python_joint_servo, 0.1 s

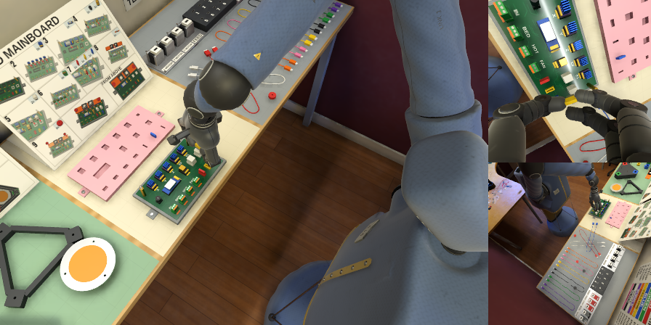R joints 146 15 -124 125 -57 25 -144, 610 -34 814, 20 -12 -97, 89 -39 24, 4, tips 0 -16 159, 15 17 160, -15 4 158. Torso joints 321. Base. Camera 235 357 1618, 27 -44 -85, -83 -56 3
arm.servo_j([2.540, 0.262, -2.164, 2.182, -1.001, 0.438, -2.517])
arm.gripper.move(0.004)
arm.move_thumb(0.000, -0.016, 0.159)
arm.move_index(0.015, 0.017, 0.160)
arm.move_middle(-0.015, 0.004, 0.158)
torso.move(0.321)
base.move(0.000, 0.000, 0.000)

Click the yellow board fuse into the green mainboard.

arm.servo_j([2.515, 0.247, -2.220, 2.040, -1.017, 0.527, -2.658])
arm.gripper.move(0.000)
arm.move_thumb(0.000, -0.013, 0.157)
arm.move_index(0.015, 0.009, 0.157)
arm.move_middle(-0.015, 0.005, 0.159)
